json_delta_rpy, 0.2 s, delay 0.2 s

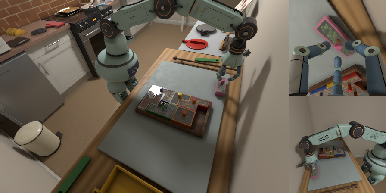R 682 10 98, -1 0 -100, 34 -94 0, 36, tips 0 -26 147, 23 13 147, -22 13 146. Base. Camera 611 -678 609, -38 56 -74, 88 47 -10

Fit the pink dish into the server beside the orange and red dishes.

{"arm": {"position": {"x": 0.1, "y": 0.7, "z": -14.5}, "grip": 0.18, "thumb": {"thumb_x": 0.0, "thumb_y": 2.5, "thumb_z": 0.0}, "index": {"index_x": -2.5, "index_y": -1.4, "index_z": 0.0}, "middle": {"middle_x": 1.5, "middle_y": -0.9, "middle_z": 0.0}}}
